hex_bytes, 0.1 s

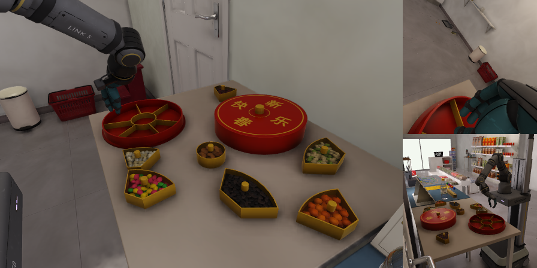R -257 301 612, -5 100 5, -71 -7 70, 14, tips 12 26 104, 19 53 106, 4 53 105. Base. Camera 1254, -3 54 84, 100 5 0

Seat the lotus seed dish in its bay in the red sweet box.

80476F7F880B7EB97CBE6800800800800800800800800800800800800
